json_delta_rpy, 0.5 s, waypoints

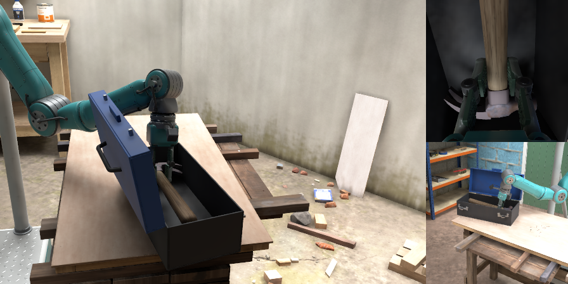R 800 -437 95, -7 -25 -96, -98 -14 11, 25. Camera 677 -1425 627, 23 89 -40, 97 -23 5

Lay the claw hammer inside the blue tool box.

{"arm": {"position": {"x": 5.4, "y": 5.2, "z": -41.7}, "rotation": {"roll": 3.1, "pitch": 0.1, "yaw": 2.2}, "grip": 0.00}}
